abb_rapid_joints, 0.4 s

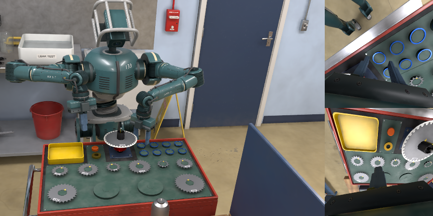R joints 117 55 -102 111 97 -84 44, 467 -229 1125, 26 5 -96, -18 98 0, 0. L joints 102 23 -104 102 99 -79 24, 424 46 1005, 0 0 -100, 80 59 0, 53. Torso joints 436. Base. Camera 1818 -488 1898, -82 37 -43, 37 93 9
T_ROB_R: MoveAbsJ [116.9,55.1,-101.6,110.6,97.2,-83.6,44.4], vmax, fine, tool0;
T_ROB_R: g_MoveTo 0.0;
T_ROB_L: MoveAbsJ [101.8,22.5,-103.5,101.8,98.7,-78.9,23.7], vmax, fine, tool0;
T_ROB_L: g_MoveTo 53.2;
Set_torso [436.0];
Set_base [0.0,0.0,0.0];

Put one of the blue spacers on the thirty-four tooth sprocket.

T_ROB_R: g_MoveTo 0.4;
T_ROB_L: MoveAbsJ [99.5,22.6,-104.8,101.9,96.0,-76.9,24.4], vmax, fine, tool0;
Set_base [0.0,-0.1,0.0];
